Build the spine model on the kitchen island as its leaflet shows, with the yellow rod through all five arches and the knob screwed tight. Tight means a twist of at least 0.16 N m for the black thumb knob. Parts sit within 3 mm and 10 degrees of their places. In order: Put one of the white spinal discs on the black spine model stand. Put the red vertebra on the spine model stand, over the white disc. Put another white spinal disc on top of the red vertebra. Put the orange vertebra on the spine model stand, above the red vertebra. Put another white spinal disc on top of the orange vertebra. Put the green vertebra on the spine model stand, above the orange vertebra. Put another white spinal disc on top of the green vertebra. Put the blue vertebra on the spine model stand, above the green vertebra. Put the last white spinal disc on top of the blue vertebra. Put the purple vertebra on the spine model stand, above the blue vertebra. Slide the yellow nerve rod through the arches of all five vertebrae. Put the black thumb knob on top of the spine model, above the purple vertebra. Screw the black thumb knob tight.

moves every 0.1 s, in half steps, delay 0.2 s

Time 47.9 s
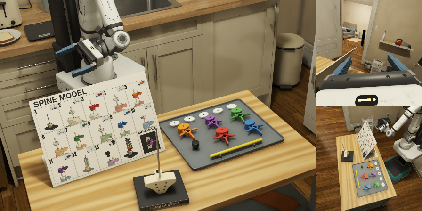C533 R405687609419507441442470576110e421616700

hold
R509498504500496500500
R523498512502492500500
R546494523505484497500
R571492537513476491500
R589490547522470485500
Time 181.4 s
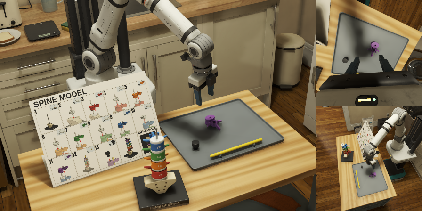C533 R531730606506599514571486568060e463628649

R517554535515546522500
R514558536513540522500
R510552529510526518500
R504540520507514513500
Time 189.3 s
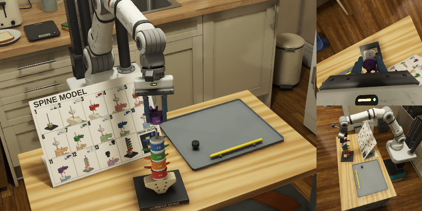C533 R487693522501595469400500499038e449635626

R498510482
R498512492
R500512498500502500500
R500508500
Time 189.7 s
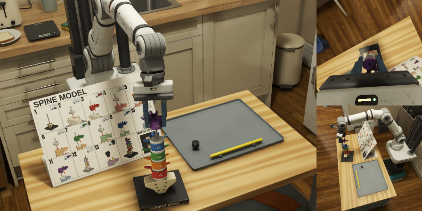C533 R486695518500595469400500501038e450638622

hold
hold
R500514500
R500526500
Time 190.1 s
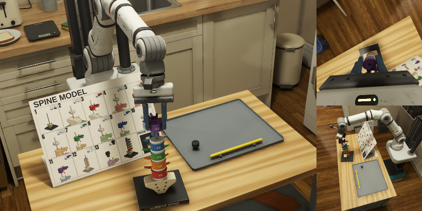C533 R486696518500595469400500502038e450638621

R500536500
R500532500
R498526502
R500518502
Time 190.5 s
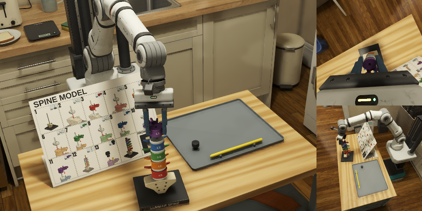C533 R486702517500595469400500502038e451638621

hold
R500502500
hold
hold
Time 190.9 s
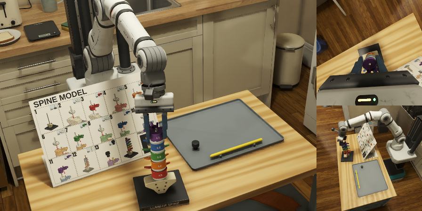C533 R486705517500595469400500502038e451638621

R500502500500500500514
R500502500500500500510
hold
hold
hold
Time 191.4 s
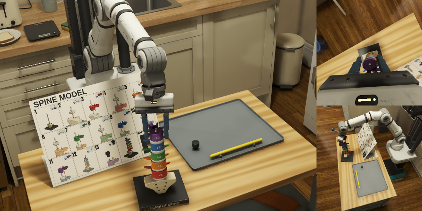C533 R486705517500595469400500502052e451638621

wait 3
R499486515
R500472529
R501452547
R504442558500500500482
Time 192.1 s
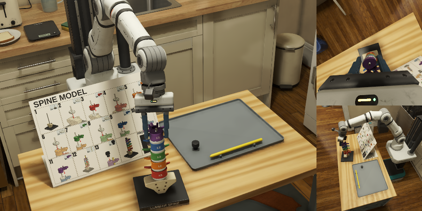C533 R486704519500595469400500502048e450638621

R512440571
R527446580502500498500
R556466584503508495500
R580490582509516494500
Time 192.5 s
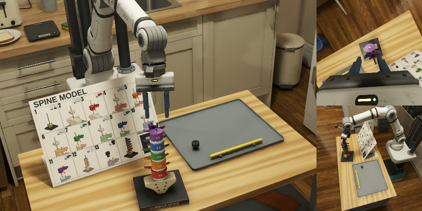C533 R488693531500595469400501502043e448631631

R595512576513522493500
R600526569513526495500
R601534565513530495500
R605540562512530498500
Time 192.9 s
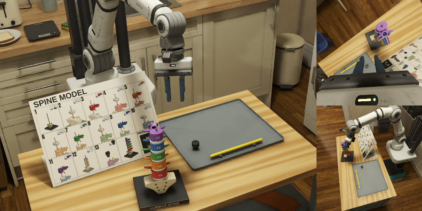C533 R505691547501597474401505514030e451628639

R603546556512530500500
R601548555510530500500
R600552551510532500500
R600554551509534502500
